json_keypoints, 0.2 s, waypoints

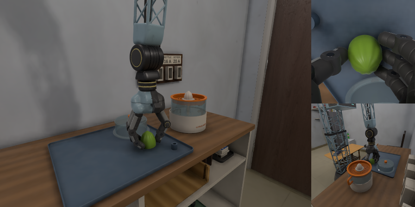R 610 -241 832, 0 1 -100, 42 91 1, 50, tips 0 -35 175, 30 31 177, 0 39 178, -30 30 177. Camera 192 85 1100, 73 -63 -25, -66 -75 -1
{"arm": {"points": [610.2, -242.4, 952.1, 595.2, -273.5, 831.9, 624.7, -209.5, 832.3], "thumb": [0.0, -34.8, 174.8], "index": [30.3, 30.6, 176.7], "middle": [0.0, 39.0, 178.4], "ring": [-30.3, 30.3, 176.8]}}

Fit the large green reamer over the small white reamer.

{"arm": {"points": [610.6, -246.5, 981.0, 598.8, -270.7, 860.8, 622.0, -220.6, 861.1], "thumb": [0.0, -24.1, 172.4], "index": [30.3, 27.2, 176.3], "middle": [0.0, 25.0, 176.3], "ring": [-30.3, 26.9, 176.5]}}
